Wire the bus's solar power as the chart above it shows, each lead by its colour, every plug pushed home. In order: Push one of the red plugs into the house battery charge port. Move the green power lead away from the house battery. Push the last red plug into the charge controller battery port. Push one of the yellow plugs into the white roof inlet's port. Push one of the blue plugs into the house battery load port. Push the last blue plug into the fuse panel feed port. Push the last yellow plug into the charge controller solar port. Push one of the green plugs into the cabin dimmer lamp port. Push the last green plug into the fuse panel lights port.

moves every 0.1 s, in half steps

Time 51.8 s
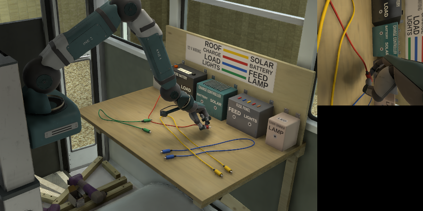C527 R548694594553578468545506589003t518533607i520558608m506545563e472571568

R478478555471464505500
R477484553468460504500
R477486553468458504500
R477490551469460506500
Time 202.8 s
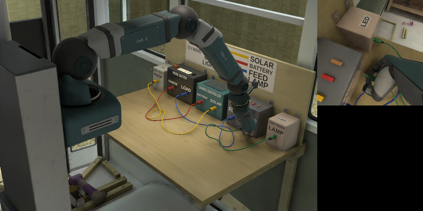C527 R582695592497573568540563433002t519535606i518558608m507545562e515577540

hold
hold
R502498502500498498500
R502498502501496496500
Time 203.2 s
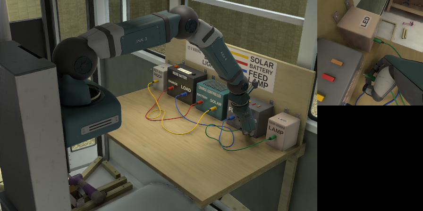C527 R582695592497573568541563434002t519534606i518558608m507545562e515577540

R502496502503496493500
R502496502503496493500
R505498505501496496500
R509500506
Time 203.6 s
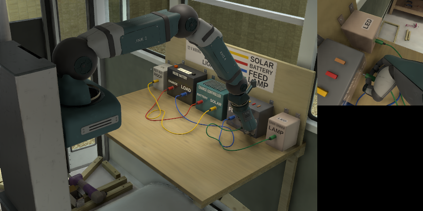C527 R583694592498573569546562436002t519534606i518558608m507545562e515576540

R507500507
R505500503
R504502501
R504504501
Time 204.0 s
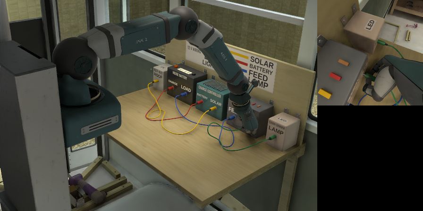C527 R584694593498573569546562436002t518534606i518558608m507545562e515578540

R503504504
R503504504t502509496i502492495m500500501
R505500503t502510495i502490494
R505498503t502512494i502489494
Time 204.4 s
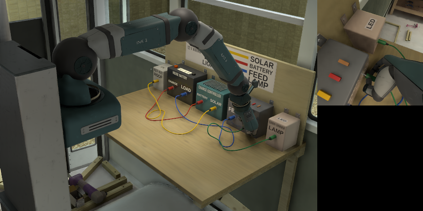C527 R585695594498573569546562436002t518535606i519558607m507545562e515579540

R505496505t502514493i502488493
Rt503515492i503487492
R505498505t503515492i503486491
hold
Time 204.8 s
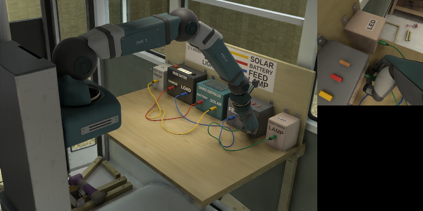C527 R585694594498573569546562436001t518535605i518558607m507545563e515579541

hold
hold
hold
R507496507t503517491i503484490
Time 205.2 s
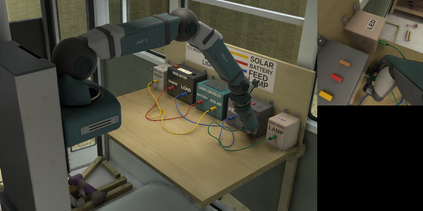C527 R585694594498573569546562436001t518535605i519558607m507545563e516579541

R510494510
R513494514
R515494516i503483490
R515492517
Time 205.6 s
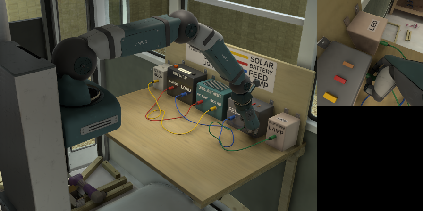C527 R586694595498573569545562436001t517536605i519558607m507545563e516580541

R515492516
R513488514502498498500
R513486514
R511490516
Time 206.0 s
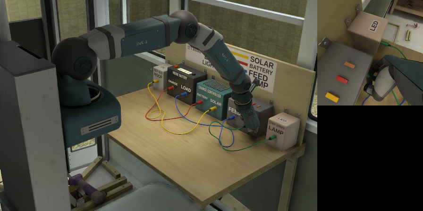C527 R586694595498573569545562436000t517537605i518559607m507545563e515581541

R509494517
R511498514
R514500512
R516496509
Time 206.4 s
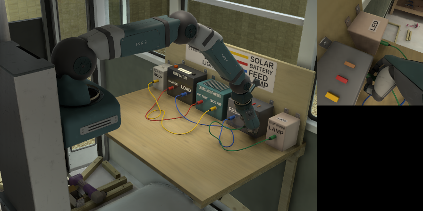C527 R586694595498572569545562436000t517537605i518558607m507545563e516581541

R516494509
R514494512
R510494512
R506496509
R503496506
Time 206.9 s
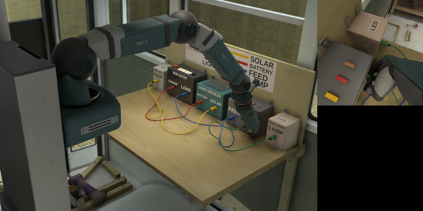C527 R586694595498572569545562436000t517536605i518558607m507545563e516581541

R500498502
R500500500t502516490
R500500500
R500500500
hold
R500500500500500500500
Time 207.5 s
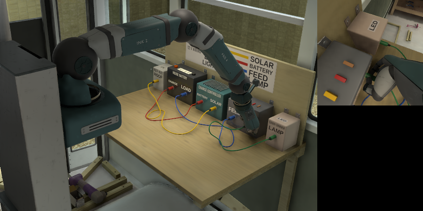C527 R586694595498572569546562436001t518536605i519558607m507545563e516580541

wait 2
Rt501509495i502491495
Rt500500499i500499500
Rt500498500i500502500
Rt500496502i499504500
Rt498490500i498510499m500499503
Rt498480501i497521499m500499506
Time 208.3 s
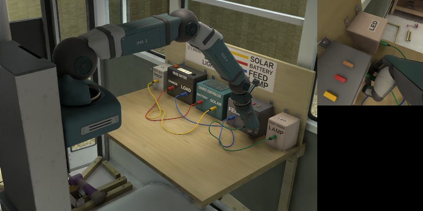C527 R586694595498572569546562436008t518531607i518563607m507545563e515580541

Rt497485500i498516500
Ri499509500m500500506
Rt500498500m500500506
Rt500499500m500500502
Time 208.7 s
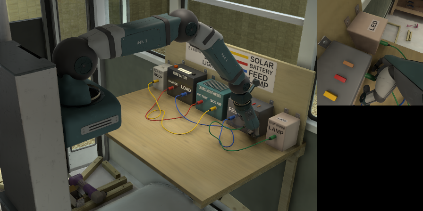C527 R586694595498572569546562436030t516516607i516579607m507544570e515579541

Rm499500503
Rm499500503
R499492492m499500504
R496474476500502500500m500500504
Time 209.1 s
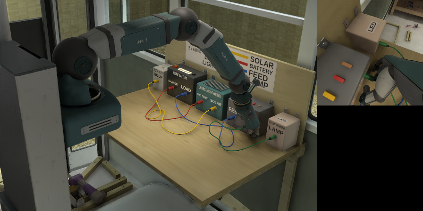C527 R586693593498572569546562436030t516516607i516579607m506544574e515578540

R484452460499496494500
R469434451499482486500m501500500
R452426450498468478500
R437428455495460472500m500500499
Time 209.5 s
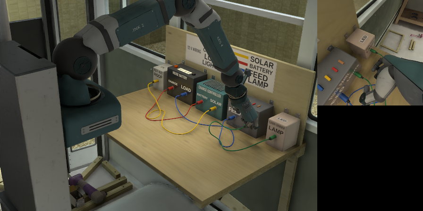C527 R578678583497573568563554445030t516516607i516579607m506544575e513559535

R428434463495458471500
R424440465493462473500
R434450472494472481500
R451464479496486491500
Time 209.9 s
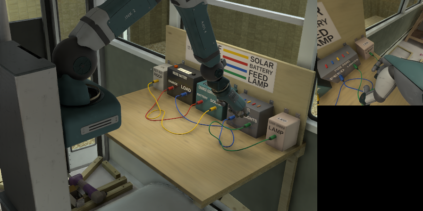C527 R564667576495577564583539460030t516516607i516579607m506544574e504540530

R471480487
R489492496
hold
hold
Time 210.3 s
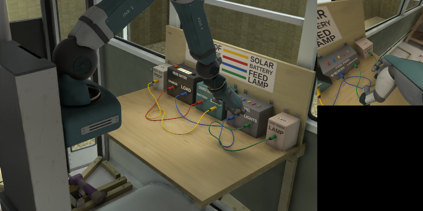C527 R561664574494577563584538461030t516516607i516579607m506544574e502537529

hold
hold
hold
hold
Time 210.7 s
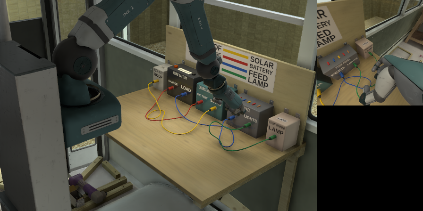C527 R561664574494577563584538461030t516516607i516579607m506544574e502537529

hold
hold
hold
hold
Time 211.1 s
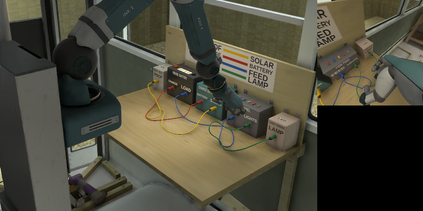C527 R561664574494577563584538461030t516516607i516579607m506544574e502537529

done
